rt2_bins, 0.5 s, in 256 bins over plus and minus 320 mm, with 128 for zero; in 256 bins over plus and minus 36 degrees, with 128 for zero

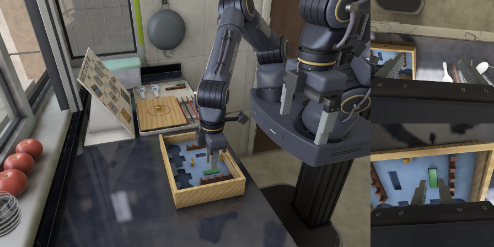R 445 170 55, 0 0 -100, 0 100 0, 23. L 311 348 276, 0 0 -100, 0 100 0, 110. Base. Camera 639 733 557, -18 -84 -52, -97 23 -4

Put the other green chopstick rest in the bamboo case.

0 125 88 145 128 128 128 181 128 128 128 128 128 128 0 128 128 128
